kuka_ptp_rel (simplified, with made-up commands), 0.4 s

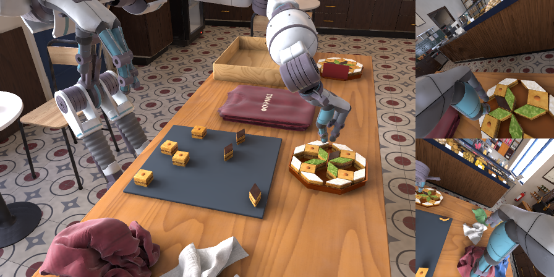R joints 25 109 11 127 -93 60 -134, 574 -391 406, 0 0 -100, 100 0 0, 119, tips 21 -14 152, 30 130 154, 6 130 155. L joints 108 24 -102 78 55 -94 120, 858 143 77, 0 1 -100, -47 -88 -1, 0, tips 20 -43 153, 26 -69 157, 8 -54 88. Torso joints 478. Base. Camera 1122 -764 652, -53 65 -54, 79 61 -5

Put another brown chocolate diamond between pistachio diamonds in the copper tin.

R: PTP_REL {A1 0.03, A2 0.03, A3 0.09, A4 -0.21, A5 0.17, A6 -0.01, A7 -0.20}
L: PTP_REL {A1 2.07, A2 6.34, A3 -2.04, A4 15.86, A5 -3.92, A6 4.46, A7 -4.84}
L: GRIP(25.7)
L: SET_thumb({thumb_x 0.9, thumb_y 5.8, thumb_z 0.0})
L: SET_index({index_x -2.4, index_y -7.2, index_z -1.9})
L: SET_middle({middle_x 0.0, middle_y 0.0, middle_z 2.1})
SET_torso({t1 -1.1})
